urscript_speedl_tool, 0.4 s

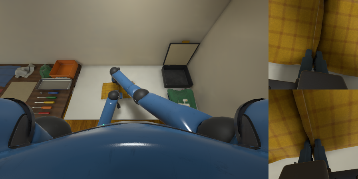R -155 780 468, -1 99 13, -100 0 -6, 10. L -145 778 331, -2 92 39, 100 0 5, 9. Base. Head 0 63. Camera 796, 0 89 46, 100 0 0

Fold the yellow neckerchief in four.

speedl(in_tool([-0.004, 0.000, -0.047, 0.00, 0.00, 0.00]), a=5) # right
rq_move(241) # right
speedl(in_tool([0.016, 0.000, -0.043, 0.00, 0.00, 0.00]), a=5) # left
rq_move(241) # left
set_base([0.000, 0.000, 0.000])
set_head([0.00, 0.00])
